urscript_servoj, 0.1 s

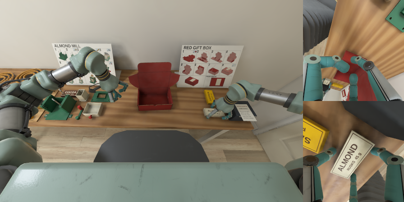R joints 79 69 -107 104 -123 77 19, 409 -420 19, 0 0 -100, -100 5 0, 96, tips 0 -56 147, 48 28 147, -49 28 147. L joints 69 46 -67 113 -132 111 86, 456 183 152, 1 -20 -98, 53 83 -17, 9, tips 0 0 147, 16 -9 108, -17 -9 109. Torso joints 413. Base. Head 0 55. Camera 98 -1 617, 57 0 -82, 0 -100 0
servoj([1.3830, 1.2122, -1.8649, 1.8164, -2.1413, 1.3406, 0.3346]) # right
rq_move(84) # right
set_thumb([0.000, -0.056, 0.147]) # right
set_index([0.048, 0.028, 0.147]) # right
set_middle([-0.049, 0.028, 0.147]) # right
servoj([1.2095, 0.8088, -1.1757, 1.9771, -2.3016, 1.9418, 1.4931]) # left
rq_move(238) # left
set_thumb([0.000, 0.000, 0.147]) # left
set_index([0.016, -0.009, 0.108]) # left
set_middle([-0.017, -0.009, 0.109]) # left
set_torso([0.413])
set_base([0.000, 0.000, 0.0000])
set_head([-0.0016, 0.9611])

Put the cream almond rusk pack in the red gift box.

servoj([1.3838, 1.2129, -1.8654, 1.8173, -2.1414, 1.3410, 0.3350]) # right
rq_move(101) # right
set_thumb([0.000, -0.051, 0.147]) # right
set_index([0.043, 0.025, 0.147]) # right
set_middle([-0.044, 0.026, 0.147]) # right
set_index([0.017, -0.009, 0.109]) # left
set_middle([-0.017, -0.010, 0.108]) # left
set_base([0.000, 0.000, -0.0002])
